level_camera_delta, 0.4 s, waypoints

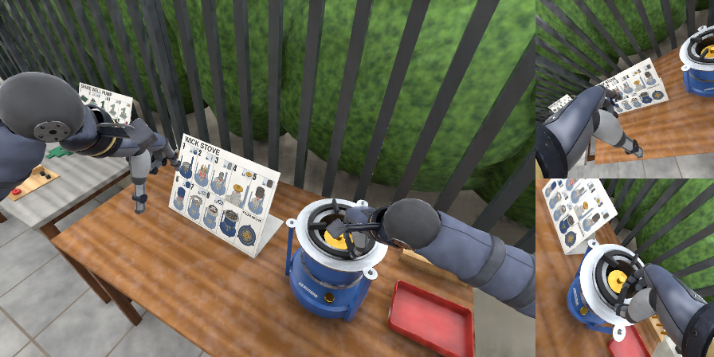R 186 490 350, 0 100 0, -7 0 100, 20, tips 16 25 124, 16 75 125, 6 44 69, -10 40 61, -21 40 55. L -198 319 361, 0 100 0, -28 0 -96, 72, tips 15 12 123, 15 -105 124, 6 -43 74, -10 -40 66, -22 -39 60. Base. Head 16 40. Camera 762, 0 65 76, 100 0 0

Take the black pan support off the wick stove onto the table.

R474458493500500500485t503531489i503469491m500500497r500500497l500501497 L500500500500500500501t500500500i500500500m500500500r500500500l501500500 B500500500
